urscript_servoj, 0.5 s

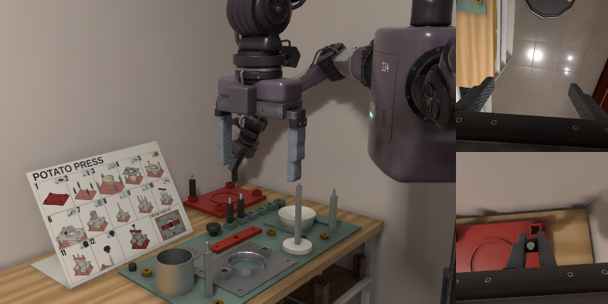R joints 89 82 -128 60 -28 4 -61, 441 -753 108, 38 -33 -86, -65 -76 1, 15. L joints 167 51 -144 123 -82 42 -166, 378 278 423, 0 0 -100, -78 62 0, 110. Torso joints 864. Base. Camera 393 926 615, 4 -96 -26, -100 -4 -1
servoj([1.5576, 1.4375, -2.2279, 1.0510, -0.4872, 0.0653, -1.0603]) # right
rq_move(220) # right
servoj([2.9192, 0.8869, -2.5070, 2.1397, -1.4268, 0.7249, -2.8887]) # left
rq_move(0) # left
set_torso([0.864])
set_base([0.000, 0.000, 0.0000])

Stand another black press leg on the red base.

servoj([1.5100, 1.3690, -2.2301, 0.9410, -0.4684, 0.1449, -1.0191]) # right
rq_move(255) # right
servoj([2.9169, 0.8849, -2.5064, 2.1381, -1.4254, 0.7251, -2.8881]) # left
set_base([0.000, 0.000, 0.0002])
